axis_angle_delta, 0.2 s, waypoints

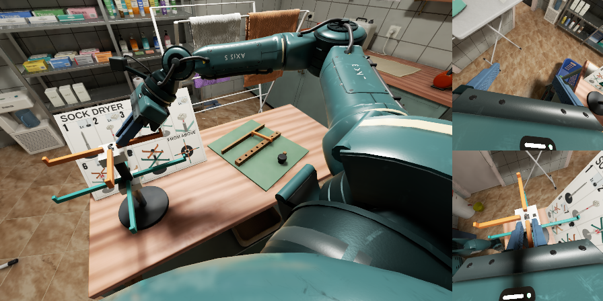R 489 -110 286, 25 71 -65, 95 -33 1, 19. L 375 445 327, 76 14 -64, 18 -98 0, 110. Base. Head -43 44. Camera 90 -56 555, 53 -50 -69, -69 -73 0

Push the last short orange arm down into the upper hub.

right position: -0.8 -3.2 2.6; rotation: -0.42 0.20 -0.88 3.4
left position: -0.1 0.0 0.0
base: 0.0 0.0 0.0
